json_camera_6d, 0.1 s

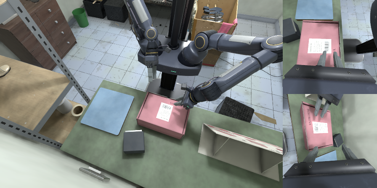R 61 -87 801, 5 96 28, -31 28 -91, 80. L 206 45 840, -45 25 86, 43 -78 46, 23. Base. Camera 933, -5 -52 -85
{"right": {"position": [0.061, -0.087, 0.801], "rotation": [0.950, 0.043, -0.310, -0.309, 0.281, -0.908], "gripper": 0.080}, "left": {"position": [0.206, 0.045, 0.840], "rotation": [-0.782, -0.572, -0.246, 0.428, -0.780, 0.456], "gripper": 0.023}, "base": [0.000, 0.000, 0.000]}

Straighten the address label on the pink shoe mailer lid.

{"right": {"position": [0.061, -0.087, 0.801], "rotation": [0.949, 0.043, -0.312, -0.311, 0.280, -0.908], "gripper": 0.080}, "left": {"position": [0.241, 0.031, 0.805], "rotation": [-0.782, -0.572, -0.246, 0.428, -0.781, 0.455], "gripper": 0.063}, "base": [0.000, 0.000, 0.000]}
